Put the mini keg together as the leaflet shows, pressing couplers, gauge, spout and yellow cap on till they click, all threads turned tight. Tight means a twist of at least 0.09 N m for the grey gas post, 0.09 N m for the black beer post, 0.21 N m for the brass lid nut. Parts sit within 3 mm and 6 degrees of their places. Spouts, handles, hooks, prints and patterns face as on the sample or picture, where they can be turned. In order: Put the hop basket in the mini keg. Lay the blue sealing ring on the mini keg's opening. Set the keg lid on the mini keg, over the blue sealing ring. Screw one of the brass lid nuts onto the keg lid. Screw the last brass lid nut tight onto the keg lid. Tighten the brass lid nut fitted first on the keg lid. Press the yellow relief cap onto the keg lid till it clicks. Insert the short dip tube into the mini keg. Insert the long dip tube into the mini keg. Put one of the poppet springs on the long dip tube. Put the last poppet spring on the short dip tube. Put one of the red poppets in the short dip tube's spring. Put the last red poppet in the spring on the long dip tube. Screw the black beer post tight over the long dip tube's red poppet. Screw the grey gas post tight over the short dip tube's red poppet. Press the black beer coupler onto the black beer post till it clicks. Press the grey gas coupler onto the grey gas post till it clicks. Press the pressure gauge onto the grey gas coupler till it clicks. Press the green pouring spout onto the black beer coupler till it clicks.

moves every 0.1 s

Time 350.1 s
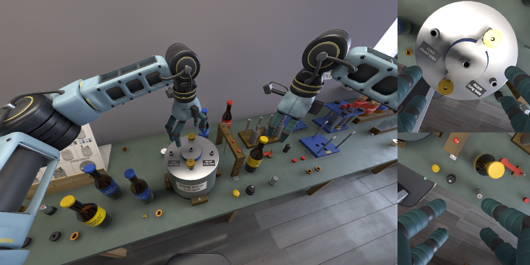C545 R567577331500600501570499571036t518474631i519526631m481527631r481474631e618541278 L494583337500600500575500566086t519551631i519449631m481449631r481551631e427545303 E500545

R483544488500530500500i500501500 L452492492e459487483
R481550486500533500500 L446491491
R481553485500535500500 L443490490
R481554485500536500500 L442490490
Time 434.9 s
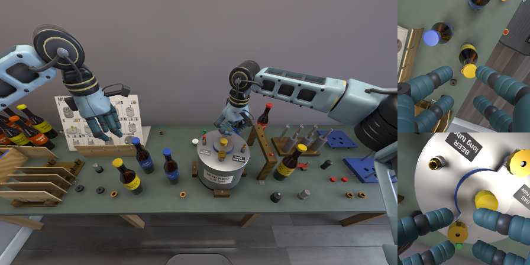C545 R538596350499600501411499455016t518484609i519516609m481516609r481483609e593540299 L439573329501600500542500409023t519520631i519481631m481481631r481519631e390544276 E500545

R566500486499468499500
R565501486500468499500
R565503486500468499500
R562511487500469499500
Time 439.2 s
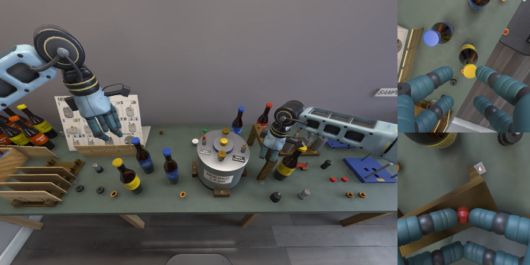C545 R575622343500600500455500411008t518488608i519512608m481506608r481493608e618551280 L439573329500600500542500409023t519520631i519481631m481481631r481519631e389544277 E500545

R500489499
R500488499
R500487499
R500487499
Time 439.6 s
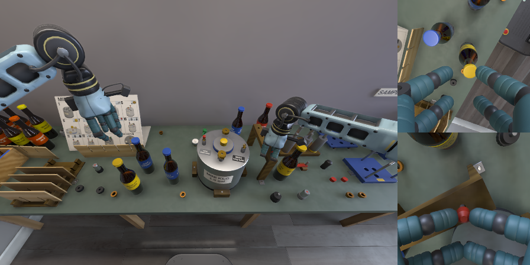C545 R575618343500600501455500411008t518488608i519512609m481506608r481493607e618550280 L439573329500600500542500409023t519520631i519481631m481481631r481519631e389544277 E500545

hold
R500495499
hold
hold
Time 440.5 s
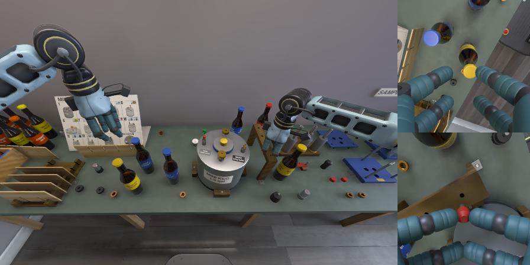C545 R574610343500600500450500413008t518488608i519512609m481506608r481493607e618547280 L439573329500600500542500409023t519520631i519481631m481481631r481519631e389544277 E500545

R471466503498534502500
R466474503498540502500
R464483503498543502500e482488517
R463487503498545503500e482491517
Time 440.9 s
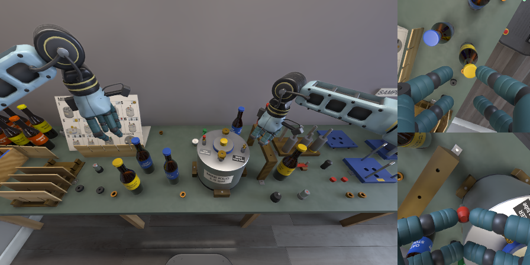C545 R564600344498600499418497442008t518488608i519512609m481506608r481493607e613543285 L439573329500600500542500409023t519520631i519481631m481481631r481519631e390544277 E500545

R463489503499545503500e483493515
R465491503499544503500e484493513
R471498502500536503500
R479505501500526502500i500496497m500497498r500503499
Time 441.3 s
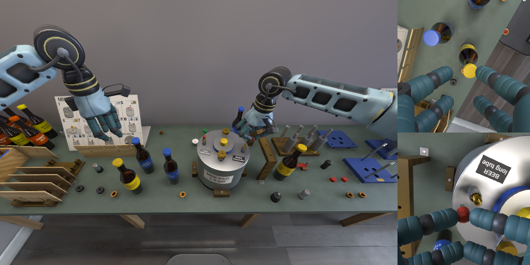C545 R552598345494600500401494489008t518488608i519512609m481506608r481493607e607541290 L439573329500600500542500409023t519520631i519481631m481481631r481519631e390544277 E500545

R488506499500514502500
R495504499
R500501499500502501500
R501500499
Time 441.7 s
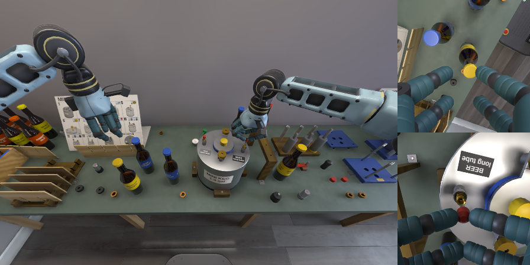C545 R549599346493600500400493502008t518488608i519512608m481506608r481494608e606541291 L439573329500600500542500409023t519520631i519481631m481481631r481519631e390544277 E500545

hold
hold
R500503498501500499500
R500507498501500498500
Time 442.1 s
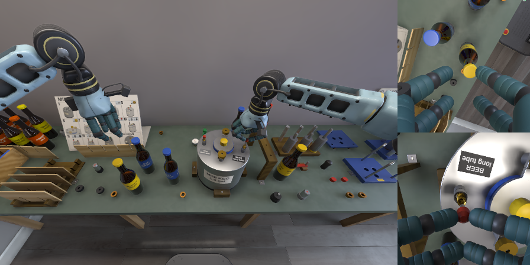C545 R549600345493600501400493502008t518488608i519512608m481506608r481494608e606541290 L439573329500600500542500409023t519520631i519481631m481481631r481519631e390544277 E500545

R501510498
R501510499
R501510499
R500510499
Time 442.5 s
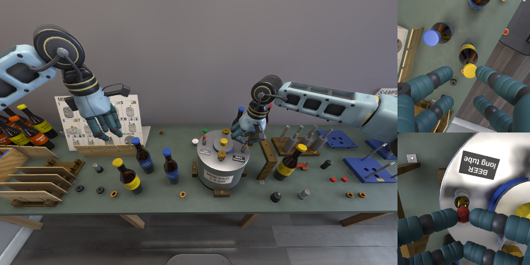C545 R549604345494600501400494502008t518488608i519512608m481506608r481494608e606542291 L439573329500600500542500409023t519520631i519481631m481481631r481519631e390544277 E500545

R500508499
hold
hold
hold
hold
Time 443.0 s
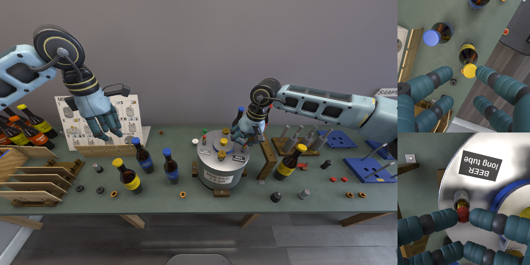C545 R549605345494600501400494502008t518488608i519512608m481506608r481494608e606543291 L439573329500600500542500409023t519520631i519481631m481481631r481519631e390544277 E500545

Rt500501500i500498499m500499499r500501499
Rt500501500i500500501m500500501r500501500
Rt500498500i500502500m500502500r500498500
Rt500496500i500504500m500504500r500496500
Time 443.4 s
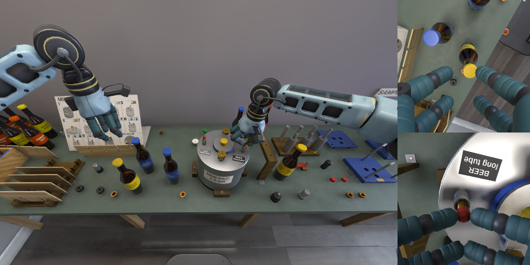C545 R549605345494600501400494502011t518487609i519514609m481507608r481492608e606543291 L439573329500600500542500409023t519520631i519481631m481481631r481519631e390544277 E500545

Rt500495499i500504499m500504499r500495499
Rt500497500m500506500r500494500
Rt500500501i500501500m500506500r500494500
Rt500501501m500505501r500495501
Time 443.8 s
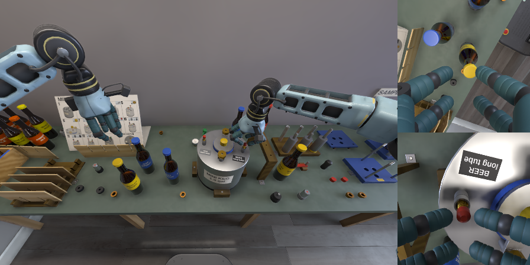C545 R549605345494600501400494502017t518483609i519517609m481514608r481486608e606543291 L439573329500600500542500409023t519520631i519481631m481481631r481519631e390544277 E500545

hold
hold
R501488498 L494506501500488500500t500503499i500496500m500496500r500504500
R503475497m500501500 L487513503500475500500
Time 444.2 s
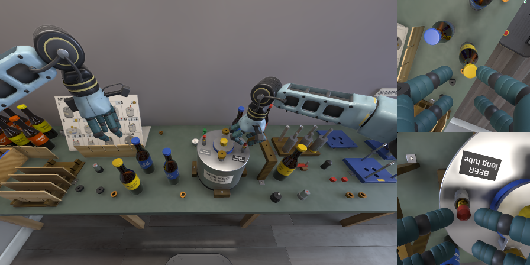C545 R549603345494600501400494502017t518484609i519517609m481516609r481484609e606543291 L438574330500600500549500413026t519521631i519479631m481479631r481521631e389544276 E500545

R512463490500500499500 L480520504500463500500t500503500
R521458482499500498500 L476524504500457500500
R529456476499500497500 L475525505500453500500
R533456473499500497500 L475525505500452500500
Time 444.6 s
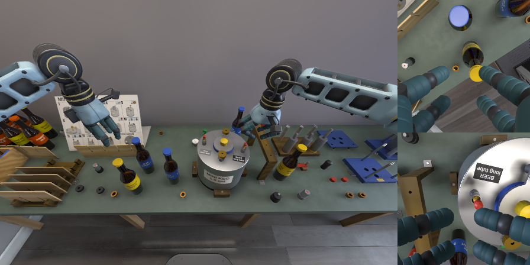C545 R555591341496600501400496502017t518484609i519517609m481516609r481484609e611539286 L431581331501600500581499441030t519523631i519477631m481477631r481523631e387547272 E500545

R535456472499500497500 L476525506500452501500
R534458473499500497500 L475525506500453501500
R529465477 L475525506500453501500e495503490
R523473482499500498500 L475525506500453500500
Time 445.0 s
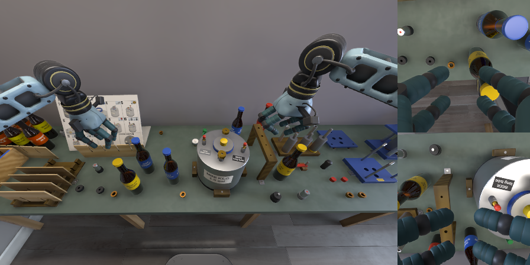C545 R567576332499600501400499502017t518484609i519517609m481516609r481484609e618536277 L422591334500600499600500501030t519523631i519477631m481477631r481523631e384550269 E500545

R514483488 L475525506501452500500
L475525506501452500500
L474526506501452501500
L474525506500453501500
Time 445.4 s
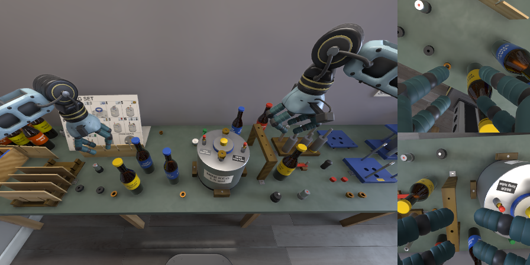C545 R569573330500600500400500502017t518484609i519517609m481516609r481484609e619536274 L414599336500600500587500549030t519523631i519477631m481477631r481523631e383551267 E500545

L475525506500453500500
L475525506500452500500
L475525505500452501500
L475525505501452501500
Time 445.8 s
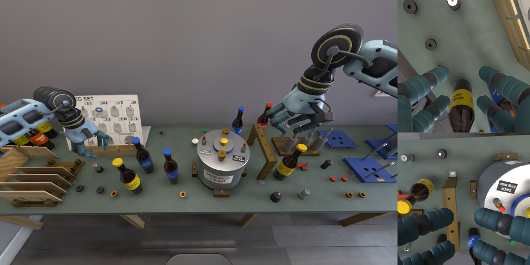C545 R569573330500600500400500502017t518484609i519517609m481516609r481484609e619536274 L404609339500600499541501591030t519523631i519477631m481477631r481523631e383554266 E500545

L475525506501453501500
L475525506501453500500
L476525506500453500500
L476525506500452500500
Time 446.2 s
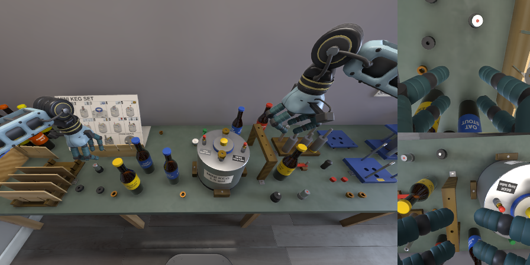C545 R569573330500600500400500502017t518484609i519517609m481516609r481484609e619536274 L396618341501600500486501599030t519523631i519477631m481477631r481523631e383556266 E500545

L475525506500452501500e503503506
Re499497500 L475525506501452501500
L475525506501453501500
L475525506501453501500
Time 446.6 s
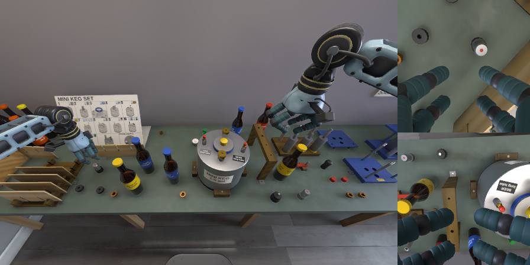C545 R569573330500600500400500502017t518484609i519517609m481516609r481484609e619535274 L387627344500600500435500576030t519523631i519477631m481477631r481523631e384557268 E500545

L475526506500453500500
L477527505500455500500
L483527504500466500500
L490526502501480501500
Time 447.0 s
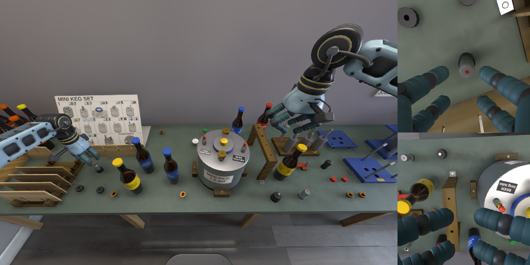C545 R569573330500600500400500502017t518484609i519517609m481516609r481484609e620535274 L380636346501600499407501537030t519523631i519477631m481477631r481523631e386561272 E500545

L495518500501491501500
hold
hold
hold
L501499499
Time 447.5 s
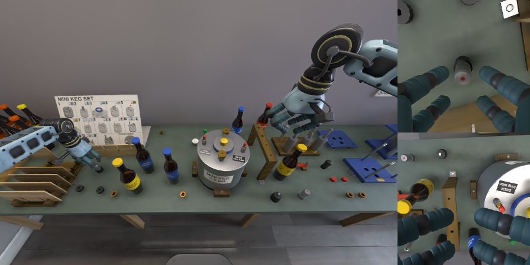C545 R569573330500600500400500502017t518484609i519517609m481516609r481484609e619535274 L379640346500600500406500533030t519523631i519477631m481477631r481523631e387562273 E500545

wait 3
R501500499 L501499499
hold
hold
L502508499
L502517499
L501524499499499500500
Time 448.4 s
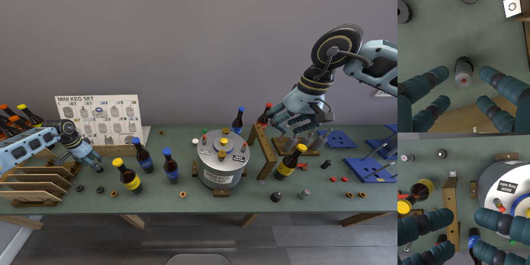C545 R569573330500600500400500502017t518484609i519517609m481516609r481484609e619535274 L379642346500600500406500533030t519523631i519477631m481477631r481523631e388563273 E500545

L501526499
L501526499
L501526499
L500522499
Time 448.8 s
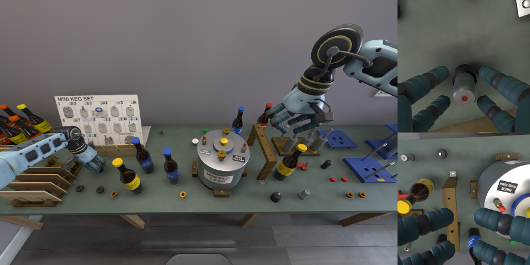C545 R569573330500600500400500502017t518484609i519517609m481516609r481484609e620535274 L379651346500600499405501532030t519523631i519477631m481477631r481523631e390567276 E500545

L500518498
L500511498
hold
hold
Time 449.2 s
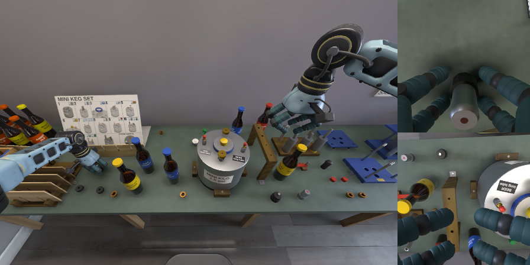C545 R569573330500600500400500502017t518484609i519517609m481516609r481484609e620535274 L379657346500600499405500532030t519523631i519477631m481477631r481523631e392570277 E500545

Lt500495500i500504500m500504500r500495500
hold
Lt500495500i500504500m500504500
Lt500495500i500504500m500504500r500495500
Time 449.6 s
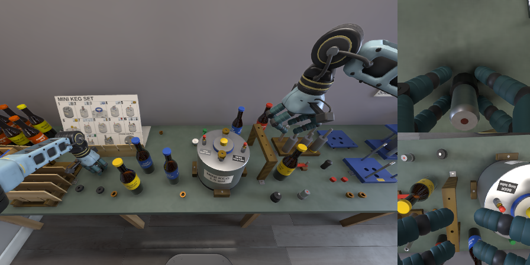C545 R569573330500600500400500502017t518484609i519517609m481516609r481484609e619535274 L379657346500600499405500532022t519518631i519481631m481480631r481519631e392570277 E500545

Lt500495500i500504500m500504500
Lt500495500i500504500m500504500r500495500
Lt500495500i500504500m500504500r500495500
Lt500495500i500504500m500504500r500495500
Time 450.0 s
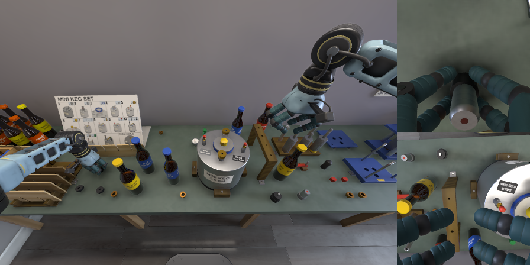C545 R569573330500600500400500502017t518484609i519517609m481516609r481484609e619535274 L379657346500600499405500532011t519512631i519485631m481485631r481514631e392570277 E500545

Lt500495500i500504500m500504500r500495500
Lt500494500i500504500m500504500r500495500
Lt500495500i500504500m500499500r500500499
Lt500497498i500504498m500505498r500495498
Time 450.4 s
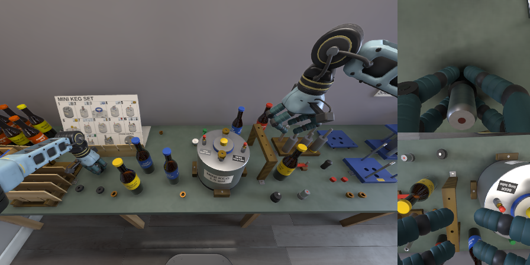C545 R569573330500600500400500502017t518484609i519517609m481516609r481484609e619535274 L379657346500600499405500532003t519507632i519488631m481486631r481511631e392570277 E500545

Lt500493496i500511495m500512495r500488495
Lt499492495i500513494m500515494r500486494
hold
Lr500488494
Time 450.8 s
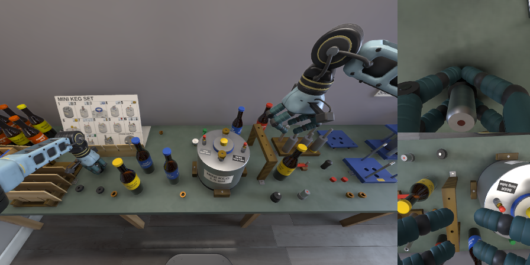C545 R569573330500600500400500502017t518484609i519517609m481516609r481484609e620535274 L379657346500600499405500532000t519505630i519491630m481490630r481508630e392570277 E500545

Lm500512495r500487494
Lt500493497i500512495m500513495
Lm500513494r500487494
hold
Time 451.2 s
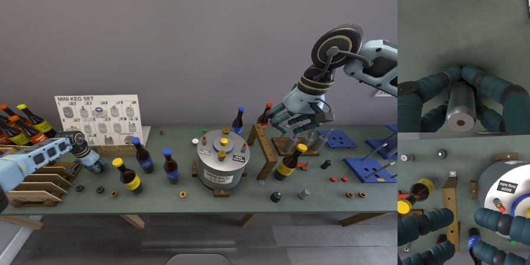C545 R569573330500600500400500502017t518484609i519517609m481516609r481484609e620535274 L379657346500600499405500532000t519505630i519491630m481490630r481508630e392570277 E500545

Li500513494m500514493r500486493
L501493499t499492496
L501482499r500485493
L501467499i500514494m500514494
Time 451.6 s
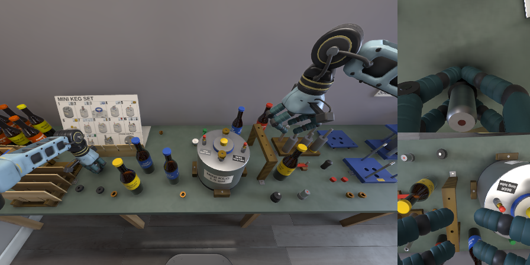C545 R569573330500600500400500502017t518484609i519517609m481516609r481484609e620535274 L379654346500600500405500532000t519504630i519491630m481490630r481508630e391569277 E500545

L501453499i500514493m500515493
L500444499t499491496i500515493m500516493r500484492
L500440499t499490495i500516492m500517492r500483491
L500439499
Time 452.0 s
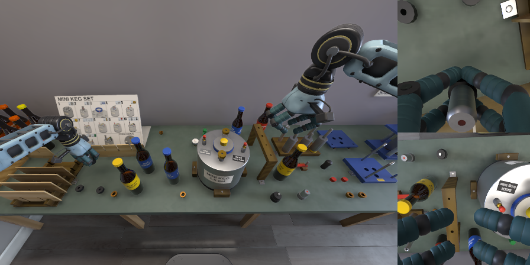C545 R569573330500600500400500502017t518484609i519517609m481516609r481484609e620535274 L379635346500600500405500532000t519504630i519491630m481491630r481508630e387562272 E500545

L501439499500500500500m500516492
L501438499
L501438499
L500438499
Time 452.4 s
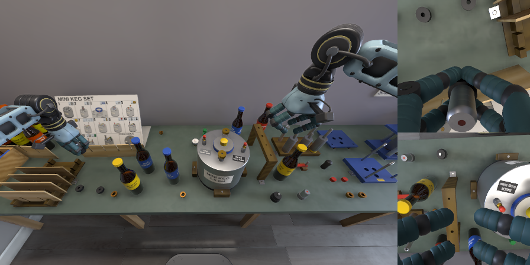C545 R569573330500600500400500502017t518484609i519517609m481516609r481484609e620535274 L379614346500600500405500532000t519504630i519491630m481491630r481508630e385556269 E500545

L501439499
L501439499
L501440499e504482505
L501446499
